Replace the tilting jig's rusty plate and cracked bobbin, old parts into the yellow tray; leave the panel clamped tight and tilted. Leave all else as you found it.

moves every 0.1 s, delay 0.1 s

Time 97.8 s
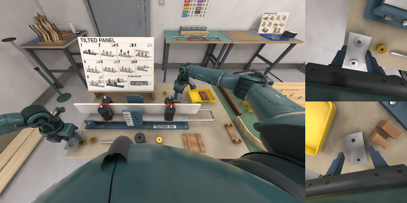C548 R547631382500600500433500426064e585556321 L403625301500600500600500499048e368535243 E485549

R500509500
hold
hold
R500499500500500500466
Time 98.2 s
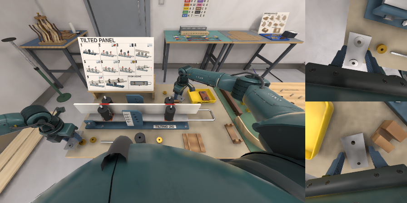C548 R547634382500600500433500426064e585557321 L403625301500600500600500499048e368535244 E485549

hold
R500500500
hold
hold
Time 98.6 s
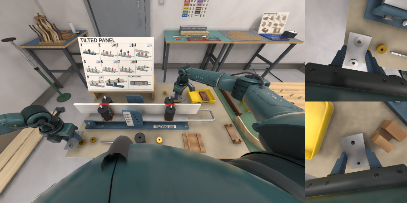C548 R547634382500600500433500426048e584557321 L403625301500600500600500499048e368535244 E485549

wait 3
R500487500500495500500
R500473500500489500500
R500459500500481500500
R499453499500474500500
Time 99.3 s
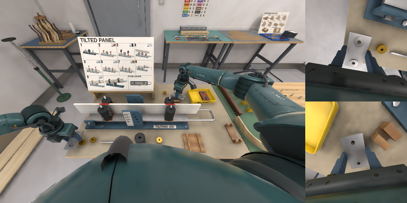C548 R547626382500600500442500419048e587552321 L403625301500600500600500499048e368535243 E485549

R497449495500467500500
R494451489500462500500
R488457480500457499500
R483463472500453499500
